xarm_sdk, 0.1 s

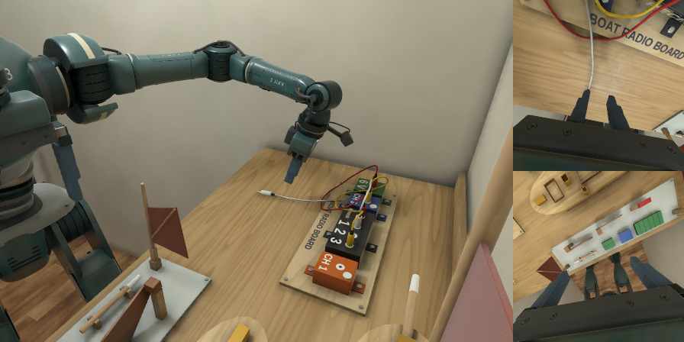R 416 -26 292, 0 0 -100, 0 -100 0, 110. L 384 521 90, -25 -14 -96, 36 -93 4, 32. Base. Camera 815 -73 516, -59 64 -49, 74 68 -1
right.set_servo_cartesian([415.6, -26.0, 292.2, -180.0, 0.0, 0.0])
right.set_gripper_position(850)
left.set_servo_cartesian([383.5, 520.6, 90.4, 177.5, 16.4, 20.3])
left.set_gripper_position(244)
base.move(0.0, 0.0, 0.0)

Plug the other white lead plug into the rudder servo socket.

right.set_servo_cartesian([415.7, -26.2, 292.0, -180.0, 0.0, 0.0])
left.set_servo_cartesian([355.8, 524.8, 73.2, 179.1, 30.4, 21.4])
